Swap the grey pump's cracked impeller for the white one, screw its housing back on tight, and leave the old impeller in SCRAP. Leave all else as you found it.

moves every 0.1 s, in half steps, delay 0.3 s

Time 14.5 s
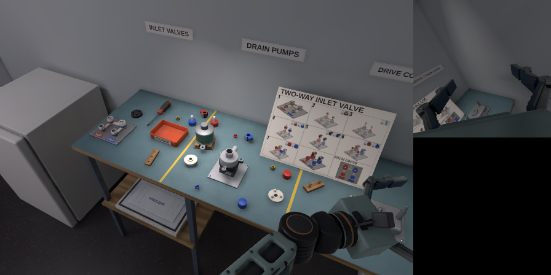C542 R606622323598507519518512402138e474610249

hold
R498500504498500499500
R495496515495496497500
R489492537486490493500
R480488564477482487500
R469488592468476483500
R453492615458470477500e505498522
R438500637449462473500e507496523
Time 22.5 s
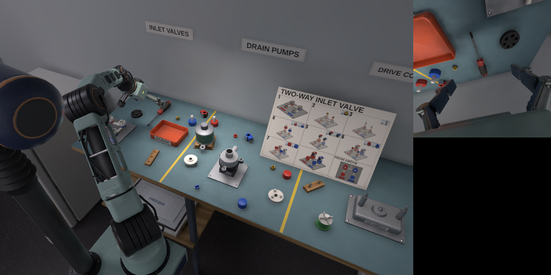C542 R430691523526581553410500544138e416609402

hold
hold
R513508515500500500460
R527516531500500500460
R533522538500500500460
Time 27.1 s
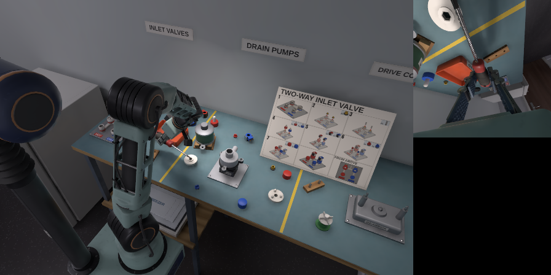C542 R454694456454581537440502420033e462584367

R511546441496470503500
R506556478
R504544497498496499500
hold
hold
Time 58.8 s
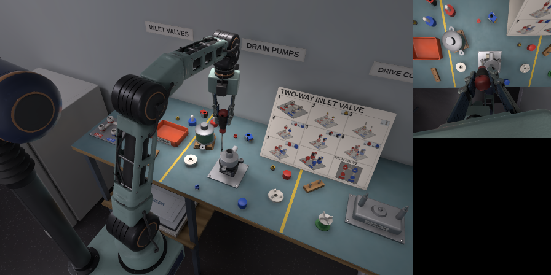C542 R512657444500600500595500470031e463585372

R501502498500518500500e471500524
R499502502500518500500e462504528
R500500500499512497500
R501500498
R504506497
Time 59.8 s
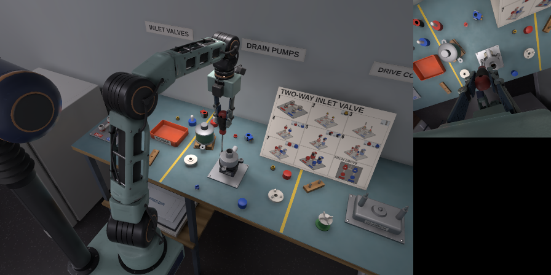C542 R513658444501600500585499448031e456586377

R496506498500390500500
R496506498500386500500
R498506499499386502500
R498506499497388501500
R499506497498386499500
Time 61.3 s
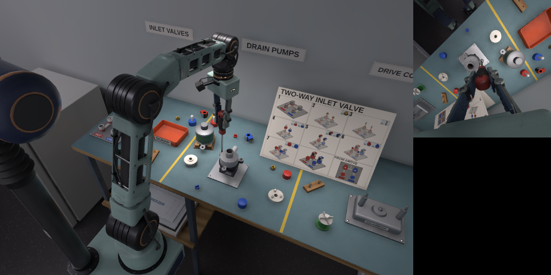C542 R511658443500600500429500571031e460585372

R504506500501386498500
R504506502501384498500
R504506502501386498500
R505506503501386498500
R505506504500386500500
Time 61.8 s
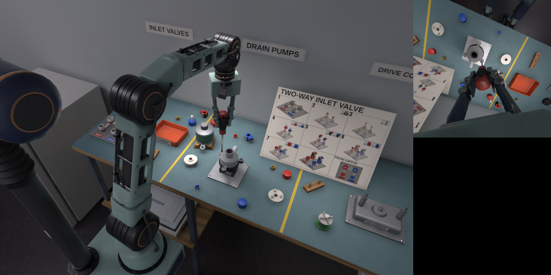C542 R512658443499600500403499474031e462585372

R503506504500386500500
R503506504501386498500
R501506503503384499500
R500506504500384500500
R500506504500386500500
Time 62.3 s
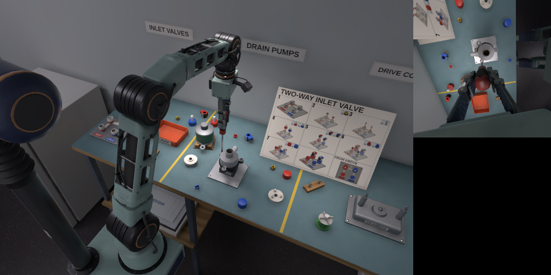C542 R513658443500600499473499404031e464585372

R500506504500392500500
R499506502502418501500
R499508502500452500500
R499508502500472500500e520502490
R499508502499476502500e544506479
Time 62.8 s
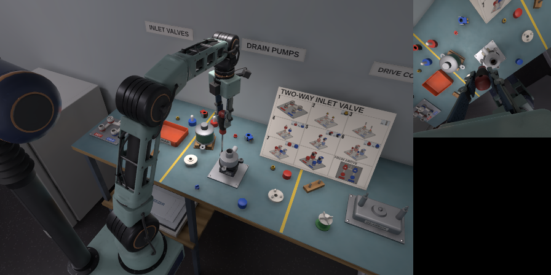C542 R513658444501600499568499426031e465586371

R503506499501478503500e551508472
hold
hold
R500504500500498500500
hold
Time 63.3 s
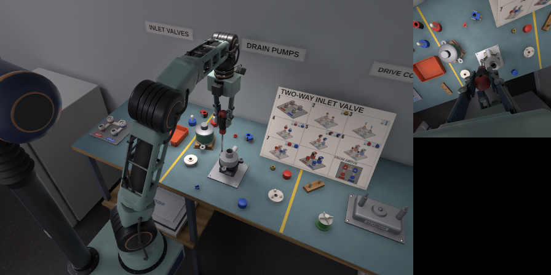C542 R513658444501600499584499445031e472586367

hold
R500496500500508500500
R500490500500518500500
R500490500500534500500
R501494498500552500500
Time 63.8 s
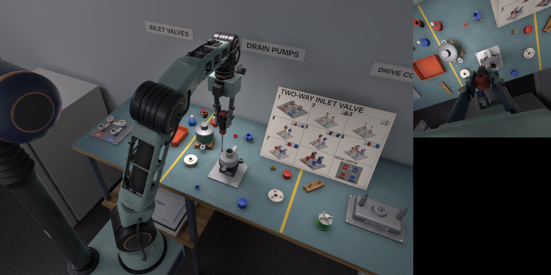C542 R513658444501600500584499446031e473587366

R501498498500576500500
R502500496500598500500
R502500496500608500500
R499500497500610500500
R499500497498612499500
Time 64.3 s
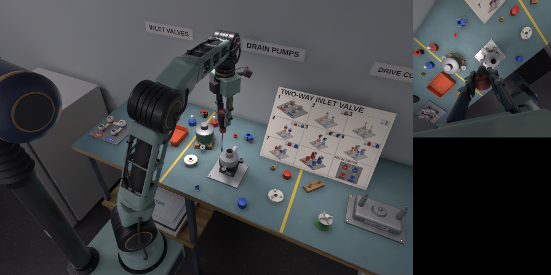C542 R513656444501600500548500412031e472586367

R499500497498610499500
R499500497500612500500
R497500496500610500500
R496498498500612500500
R498498499500612500500
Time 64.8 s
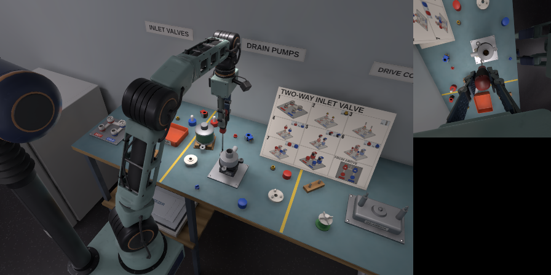C542 R513657443501600499450500414031e469586368

R497500501500610500500e498498499
R497500501500610500500
R498500499500612500500
R496500500500612500500
R497500501500612500500
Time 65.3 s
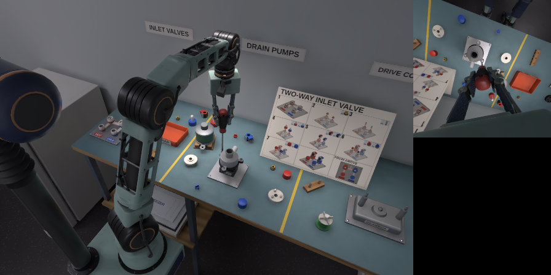C542 R512656443500600500400500499031e467585368

R498500504500612500500
R498500504500610500500
R498500504500610500500
R499498502500612500500
R501498503500612500500
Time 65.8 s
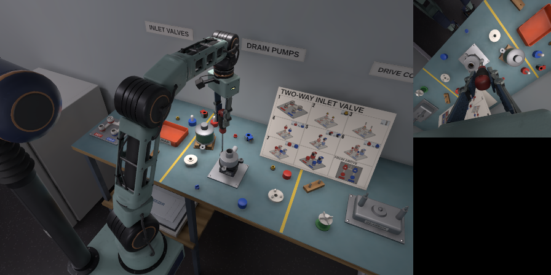C542 R511657443500600500449500586031e465585369

R501500503500612500500
R501500503500610500500
R501500503500612500500
R504500502498612499500
R504500502498612499500
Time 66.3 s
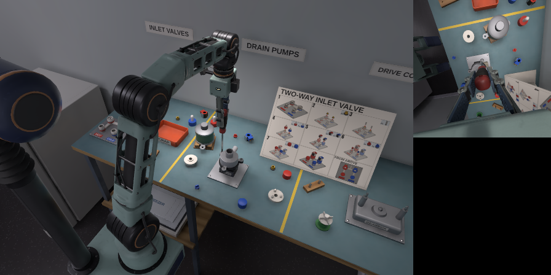C542 R511657444500600500547500588031e464585370

R504498502501612498500
R503498499501612498500
R503500499500604500500
R502500501500574500500e504502500
R500500500500540500500
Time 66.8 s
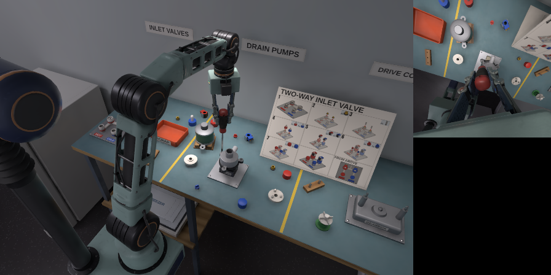C542 R512656445501600500600499504031e462585372

R501500498500522500500e493500505
R500502500500518500500e481502515
R500504500499518502500e473504525
R500500500500518500500e467504526
R500498500
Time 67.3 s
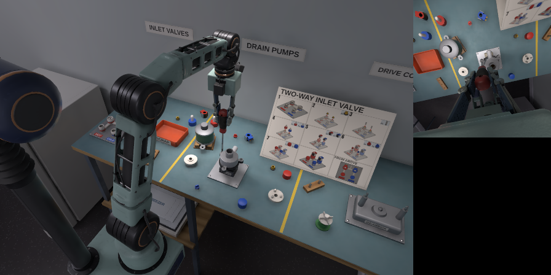C542 R513656444501600500589499455031e462585372

R501502498
R504508497
R500510500500496500500
R499508502500476500500
R499506502500448500500
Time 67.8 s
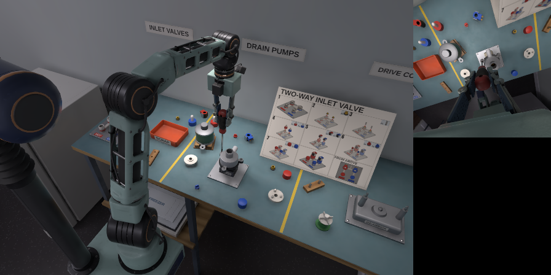C542 R513657444501600500584500446031e456586377

R499506502500418500500
R497506501500398500500
R498506499500388500500
R496506498500386500500
R498506499500388500500
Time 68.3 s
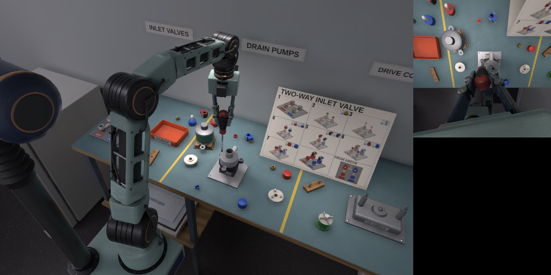C542 R512658445501600500599499489031e457586376

R498506499498384499500
R499506497498386499500
R500506496500388500500
R500506496500386500500
R502506496498388499500
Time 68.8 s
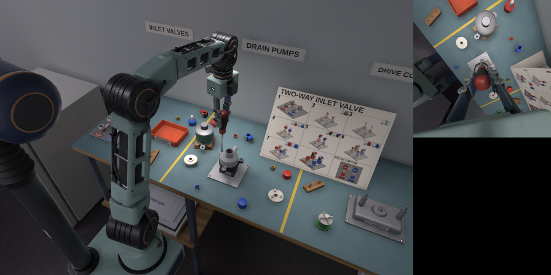C542 R511658444501600500560499580031e458585374

R502506496498386499500
R504506497498386499500
R504506497498388499500
R504506497498386499500
R504506497501386498500
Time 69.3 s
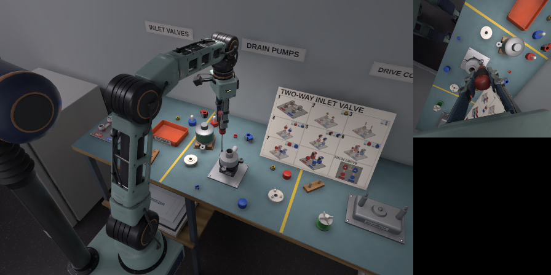C542 R511658443500600501460499592031e459585372

R505506498501386498500
R504506500499386497500
R506506501498384499500
R506506501500388500500
R506506501500386500500
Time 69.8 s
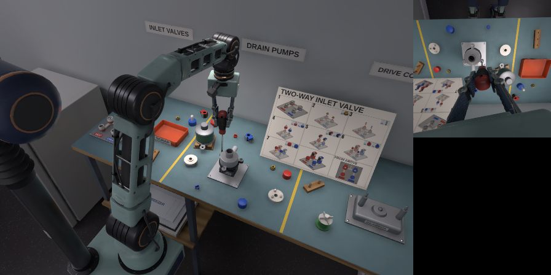C542 R512658443500600500401500511031e461585372

R504506502501386498500
R503506504501386498500
R503506504501386498500
R503506504500384500500
R503506504500386500500
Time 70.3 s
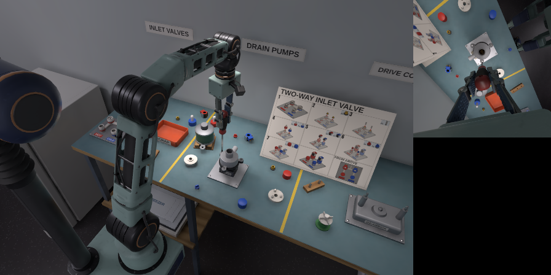C542 R513658443500600499440500420031e463585372

R500506504500386500500
R500506504500386500500
R501506503500394500500
R499506502502428501500
R500508500500458500500
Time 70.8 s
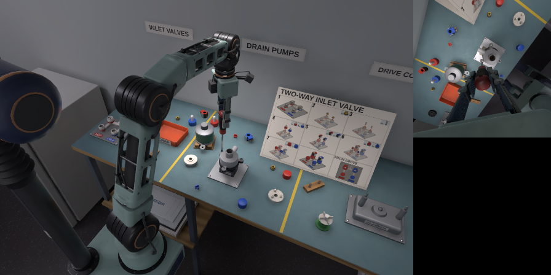C542 R513658444501600499540499408031e464586371

R499508502500474500500e524502487
R499508502499476502500e546506478
R503506499501480503500e551508473
R503506499501488503500
hold
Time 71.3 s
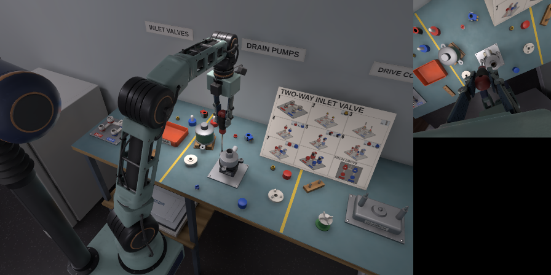C542 R512658445502600499580498440031e467586370

R500504500500498500500
hold
hold
R500496500500508500500
R500490500500518500500
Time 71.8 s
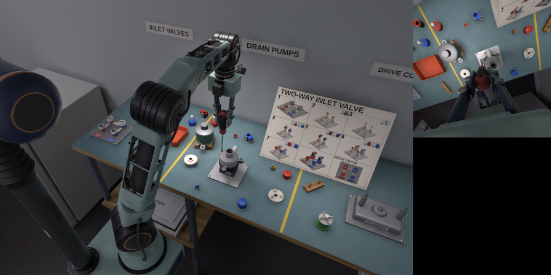C542 R513658444501600500584499446031e473587366

R500490500500534500500
R501496498500550500500
R501498498500576500500
R502498496500598500500
R502500496500608500500
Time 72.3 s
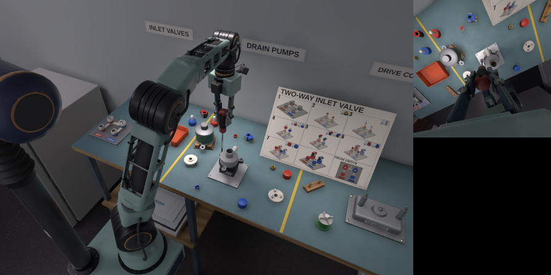C542 R513656444501600500573499431031e472587366

R499500497500612500500
R499500497498610499500
R499500497498610499500
R499500497500612500500
R497500496500612500500
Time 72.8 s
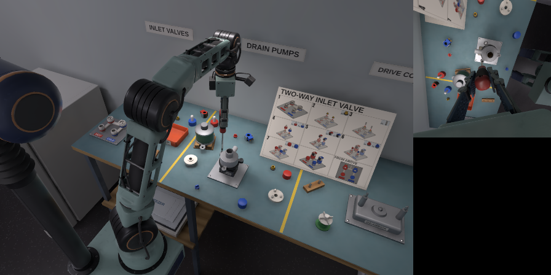C542 R513656444501600500488500401031e470586367

R496498498500612500500
R496500500500610500500e498498499
R496500500500610500500
R498500499500612500500
R497500501500614500500
